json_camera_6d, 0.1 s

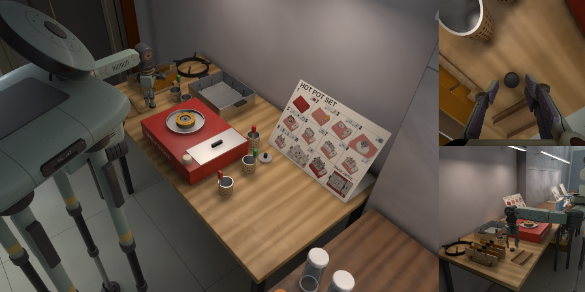R -326 -224 1758, 0 74 68, -6 68 -74, 50. Base. Camera 1080, 0 -73 -68
{"arm": {"position": [-0.326, -0.224, 1.758], "rotation": [0.998, 0.041, -0.048, -0.063, 0.675, -0.735], "gripper": 0.050}, "base": [0.000, 0.000, 0.000]}

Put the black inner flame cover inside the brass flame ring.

{"arm": {"position": [-0.325, -0.223, 1.759], "rotation": [0.998, 0.040, -0.041, -0.057, 0.681, -0.730], "gripper": 0.050}, "base": [0.000, 0.000, 0.000]}
